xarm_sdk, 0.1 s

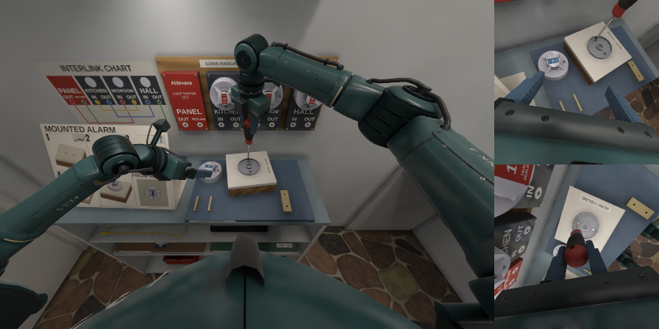R 570 -11 1062, 17 2 -99, -73 -67 -14, 32. L 463 155 995, 56 -42 -71, -59 -81 2, 105. Base. Head -1 45. Camera 110 -1 1351, 71 -1 -71, -1 -100 0
right.set_servo_cartesian([569.6, -10.9, 1062.3, -171.9, -5.6, -48.6])
right.set_gripper_position(250)
left.set_servo_cartesian([462.7, 155.3, 994.8, 178.7, -44.9, -35.1])
left.set_gripper_position(811)
base.move(0.0, 0.0, 0.0)
head.move(-0.5, 45.0)

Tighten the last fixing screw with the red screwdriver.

right.set_servo_cartesian([570.5, -11.6, 1057.4, -170.5, -0.7, -78.0])
right.set_gripper_position(0)
left.set_servo_cartesian([463.1, 155.3, 993.8, 178.7, -44.8, -35.1])
base.move(-0.1, -0.1, 0.0)
